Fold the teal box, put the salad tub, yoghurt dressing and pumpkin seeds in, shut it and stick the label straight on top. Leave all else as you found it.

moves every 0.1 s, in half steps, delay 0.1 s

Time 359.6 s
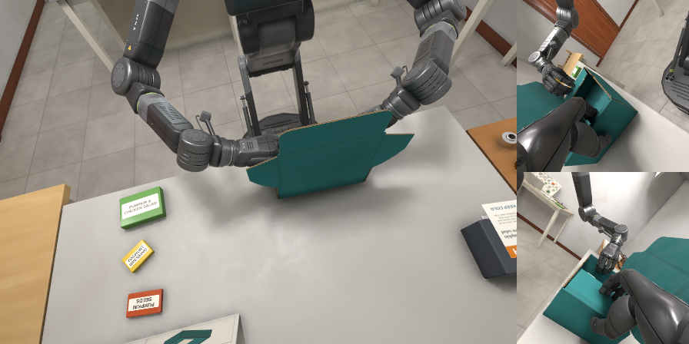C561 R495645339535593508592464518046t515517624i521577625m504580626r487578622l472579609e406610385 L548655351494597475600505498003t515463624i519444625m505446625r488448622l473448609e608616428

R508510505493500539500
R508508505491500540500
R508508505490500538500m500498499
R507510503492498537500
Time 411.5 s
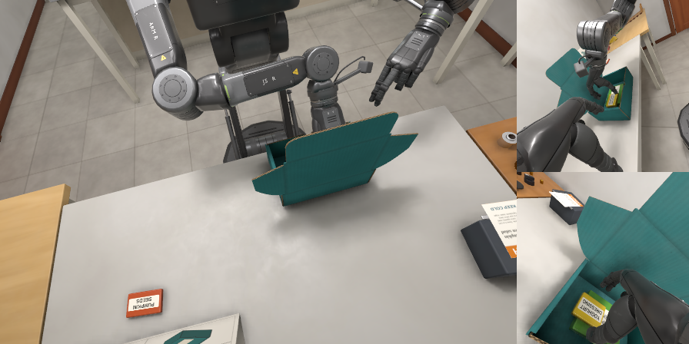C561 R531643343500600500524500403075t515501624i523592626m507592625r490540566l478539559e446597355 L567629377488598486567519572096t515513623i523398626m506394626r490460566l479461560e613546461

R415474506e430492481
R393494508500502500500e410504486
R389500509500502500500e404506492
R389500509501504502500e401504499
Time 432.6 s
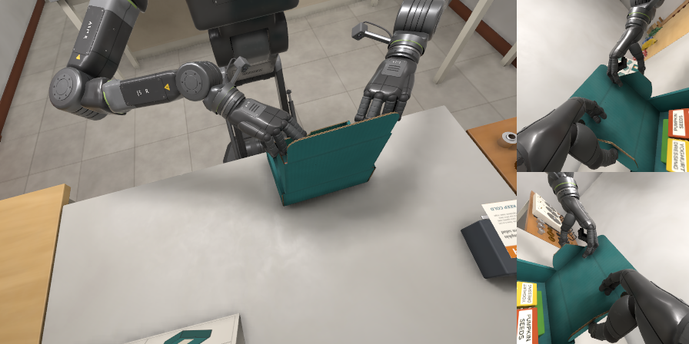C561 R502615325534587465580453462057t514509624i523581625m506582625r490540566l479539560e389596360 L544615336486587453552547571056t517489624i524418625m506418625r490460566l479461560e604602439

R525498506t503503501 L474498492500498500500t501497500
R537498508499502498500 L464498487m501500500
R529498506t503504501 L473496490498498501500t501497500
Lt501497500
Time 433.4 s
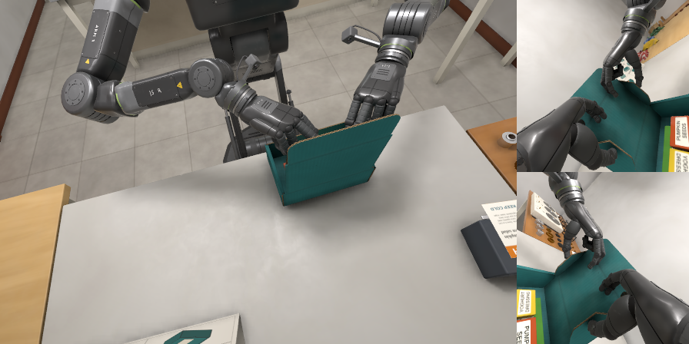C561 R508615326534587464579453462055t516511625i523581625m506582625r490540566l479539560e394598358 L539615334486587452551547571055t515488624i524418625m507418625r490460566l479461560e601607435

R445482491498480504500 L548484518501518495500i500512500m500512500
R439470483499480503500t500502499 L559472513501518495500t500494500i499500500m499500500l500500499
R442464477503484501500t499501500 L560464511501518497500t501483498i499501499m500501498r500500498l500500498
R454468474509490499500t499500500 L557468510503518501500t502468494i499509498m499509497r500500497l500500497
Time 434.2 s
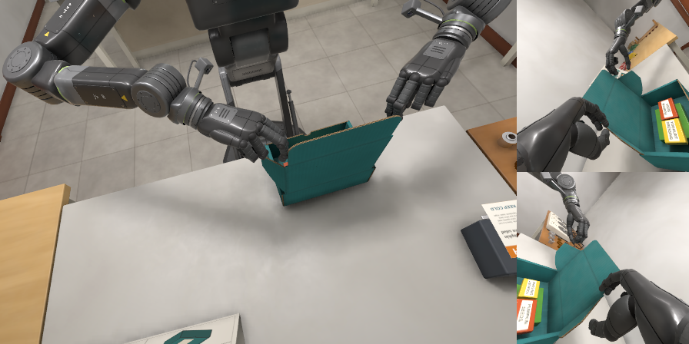C561 R492607319541589479584454471054t515513624i523581625m506582625r490540566l479539560e378580361 L560609340478589461569543558000t518453617i522440623m506438621r490460563l479460557e610589444

R493508481535504484500e502502499 L549526538515534505500l500500502
R493508481534504482500 L547530539515532505500r500500501l500500501
R491510482534502482500 L540538532516528504500
R491508482534502482500 L526558517522520505500
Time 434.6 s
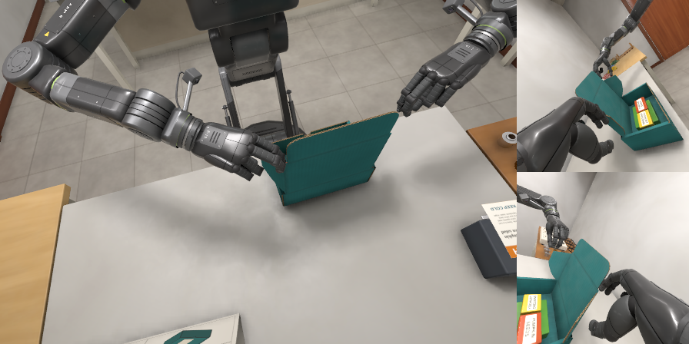C561 R491609315551586499577453457054t515512624i523581625m506582625r490540566l479539560e378581361 L570615348467591477580540545029t515475625i524431626m506431625r490460565l479461559e610591443

R491508482534504482500 L509576499527512507500
R491512482534504482500 L496586489529506506500
R491512482534502482500 L484582484525502503500
R491510482534502482500 L468564486520500502500
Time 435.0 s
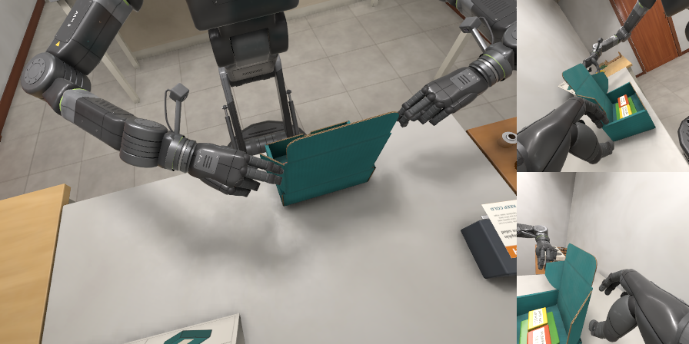C561 R490611312562577517571456445054t515512624i523581625m506582625r490540566l479539560e380588362 L573629350460592496582537543030t515476625i524431626m506431625r490460566l478461559e606598435

R492510484534504482500 L463542489513498502500
R491510485535504484500 L475518494
R492512484535504484500
R492510484534504482500 L498498501
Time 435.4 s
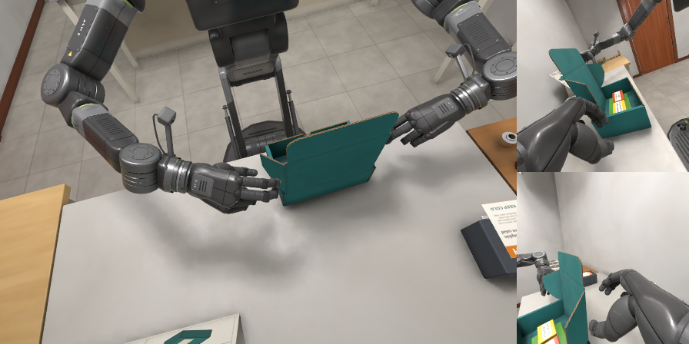C561 R489613309571562533564463433054t515512624i523581625m506582625r490540566l479539560e384595362 L567640348459591506582534547030t515476625i524431626m506431625r490460566l478461559e602603430

R495512487532504483500e519520500 L499498503500500500500
R496510493528502485500e514514501
R503508505523502488500
R510506529512502493500
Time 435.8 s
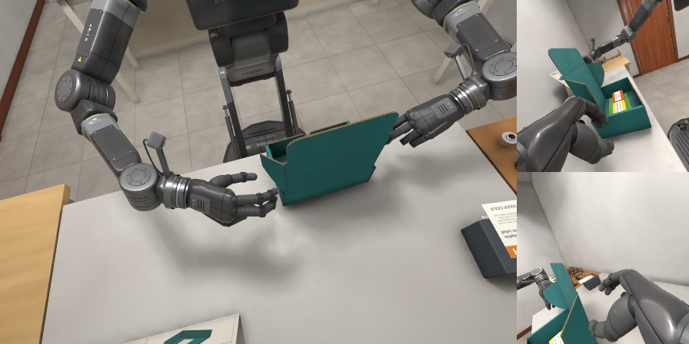C561 R488615306578544544559472424054t515512624i523581625m506582625r490540566l479539560e388599363 L567640348459591506582534547030t515476625i524431626m506431625r490460566l478461559e602603430

R516500542
R510496532499500498500
hold
R498498501
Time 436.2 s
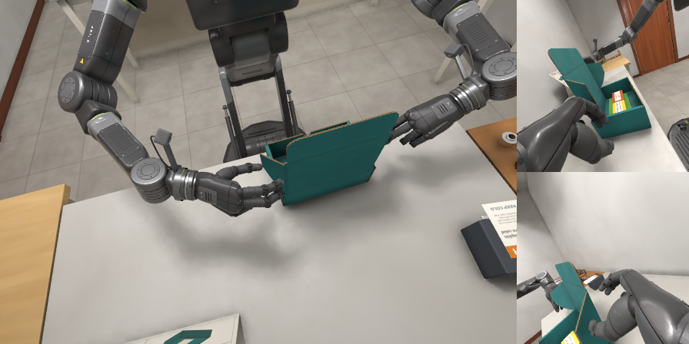C561 R491616312580539546557474422054t515512624i523581625m506582625r490540566l479539560e386602365 L567640348459591506582534547030t515476625i524431626m506431625r490460566l478461559e602603430

hold
R503498505 L493498500
R517498517503498501500 L477500500503498501500
R528498527 L463502501
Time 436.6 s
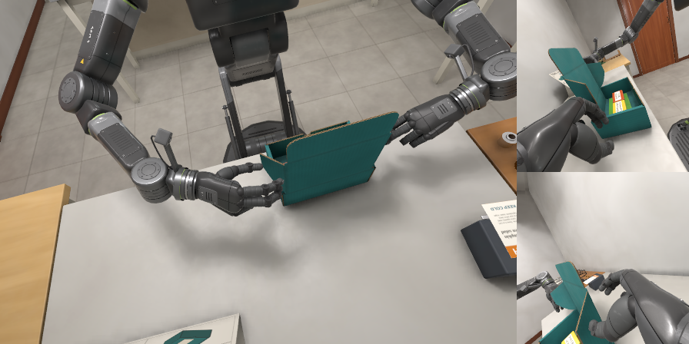C561 R491616312580539546557474422054t515512624i523581625m506582625r490540566l479539560e386602365 L567640348459591506581534547030t515476625i524431626m506431625r490460566l478461559e602603430

R526498528 L461502505505500501500
R522498524 L462502507508500502500
R520498518 L464502510511500503500
R521498515 L468502512510500501500
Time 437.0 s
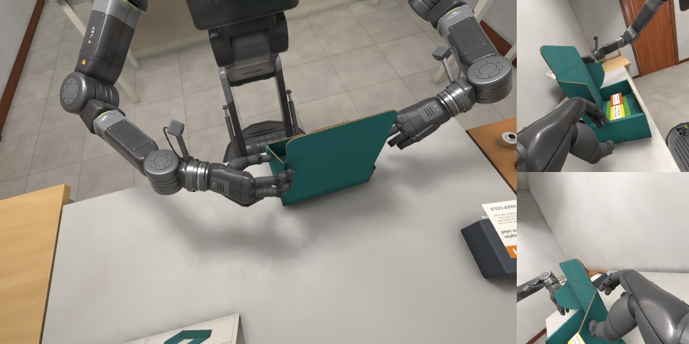C561 R497616317579539547558475422055t514512624i523581625m506582625r490540566l479539560e387602365 L560640348458590509581533549030t515476625i524431626m506431625r490460566l478461559e601604429

R517498513t501500501 L475502513507500500500
R512496509 L484506512504500502500
Rt502501501 L491514508m501500500
R501496502496500498500 L495520503500500500500
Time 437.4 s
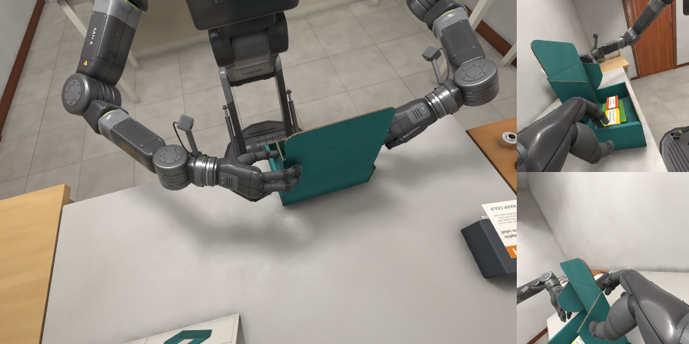C561 R500616319579539547558475422056t514511625i523581625m506582625r490540566l479539560e388603364 L555642351456589514580531551030t515476625i524431626m506431625r490460566l478461559e600605430

R499494503484500496500 L498524501
R498492504472500491500e499516510 L499524503
R499490505464500491500t502502499e499522514 L499524503e499502498
R499490503464500491500e504528519 Lm499500502
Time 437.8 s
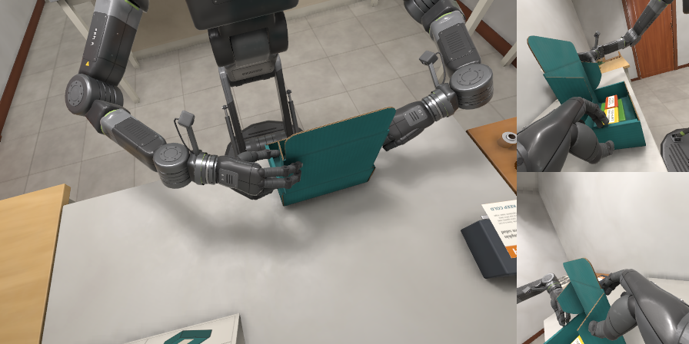C561 R500615320580541543557465426055t514511625i523581625m506582625r490540566l479539560e389605366 L554644351455588513580533551030t515476625i524431626m508430624r490460566l478461559e599607430

R501490502464500491500e507530519
R500492500466500490500e510530520 Lm498501503
R499492503466500490500i501500500e510530520
R499492503469500491500e510528517 Lm498501504
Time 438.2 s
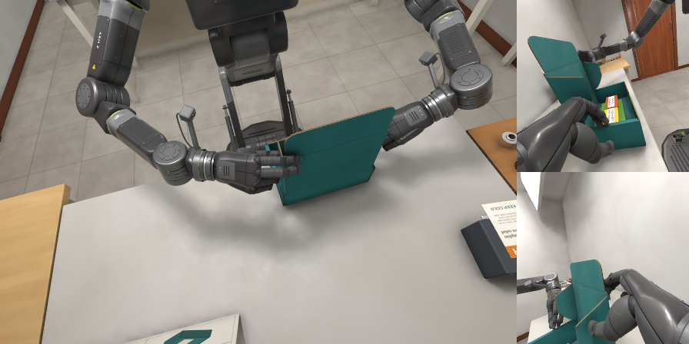C561 R500613320583546532554444437056t516511624i523582625m506582625r490540566l479539560e390610369 L554644351455588512580534550030t515476625i524431626m508430623r490460566l478461559e600606430

R500496500481500495500t500502500i501499500e506518510 Lm497501504
R501498497493500497500 Lm497501504
Rt499503500
hold
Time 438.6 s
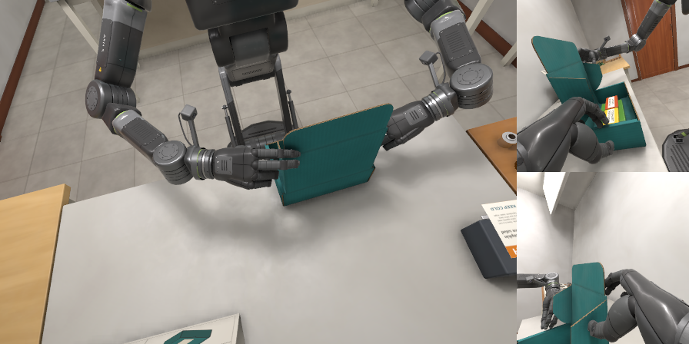C561 R500612320585546525552433447056t516511624i524582625m506582625r490540566l479539560e391614372 L554643351454588512580534550030t515476625i524431626m507431625r490460566l478461559e600606430

R501502502497500499500 L498526501504500495500
R496504516486500497500 L498526501498500492500m497500503
R491508528478500495500 L497526502489500490500
R491510531477500493500t499502500 L498528504487498489500
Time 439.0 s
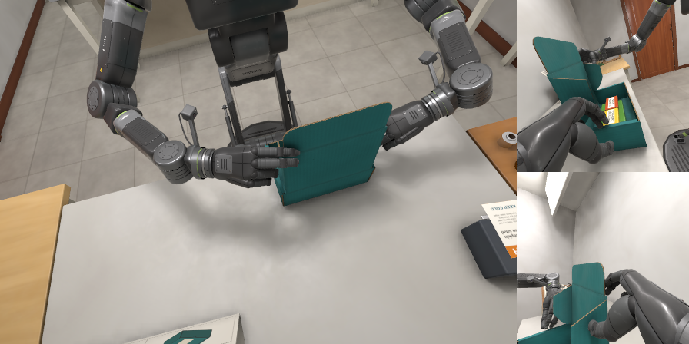C561 R500612322586546523551431449055t516512624i524582625m506582625r490540566l479539560e391615373 L554643351455589510580535549029t515476625i524431626m507431625r490460566l478461559e600606431

R492510526480500493500i500498500 L499528503487498489500
R495512522481500495500i500497500 L500528500488500491500
R496512524481498495500 L500528500485500490500
R496516524483498494500t500501501e499520529 L500528500478498487500
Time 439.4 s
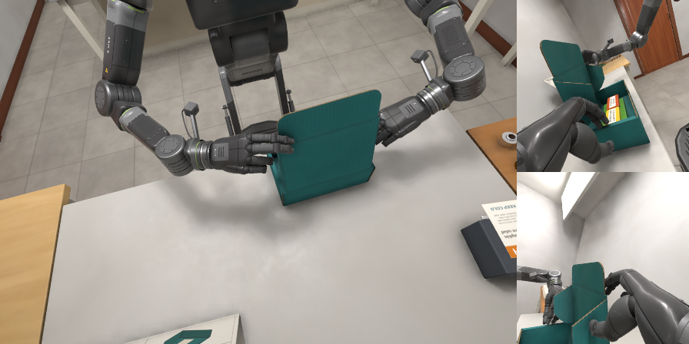C561 R498614328588546515548421461055t515513624i524583625m506582625r490540566l479539560e390621380 L554644351458591498581538544030t515476625i524431626m506431625r490460566l478461559e601607435

R495518522483500494500i500496500 L503528501470498485500m499499503
R495520522484500496500 L503526501467498485500
R495522522485500495500i500495500 L501526502468500486500m499500502
R496526524485500495500t500499500 L502526499472500491500m499501501
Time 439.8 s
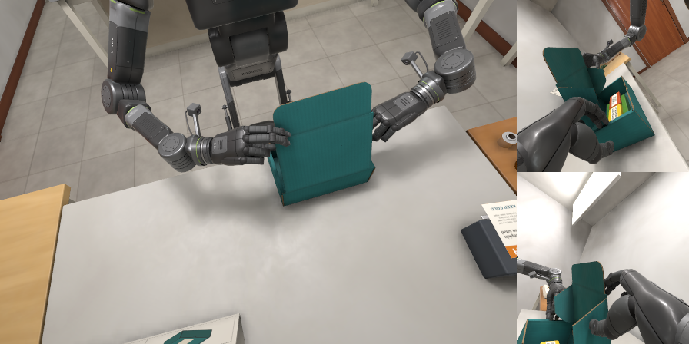C561 R496617333589544510545415472054t515514625i524583625m506582625r490540566l479539560e389625386 L554645351464590477583542536031t515476625i524431626m505429627r490460566l478461559e602607443

R496530524485500495500 L502524496472500496500
R495532522485500498500 L502524496473500498500m500502500
R493532520486500499500t501498499 L501522497477502500500e484520519
R493532523489500504500 L500524496480506510500m500503499e476528507
